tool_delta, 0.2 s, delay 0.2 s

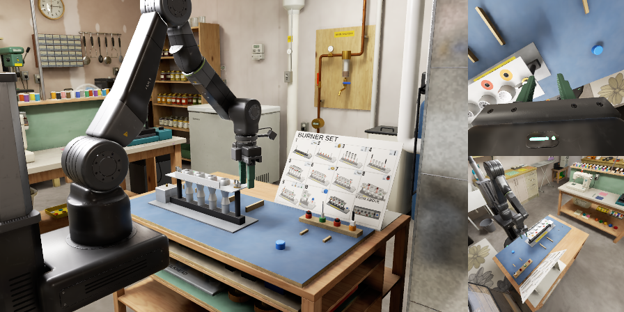R 33 357 1180, 0 100 0, 43 0 -90, 42. Base. Camera 524, 0 22 97, 100 2 0

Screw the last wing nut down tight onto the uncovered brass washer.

R472487501500500479499 B500500500
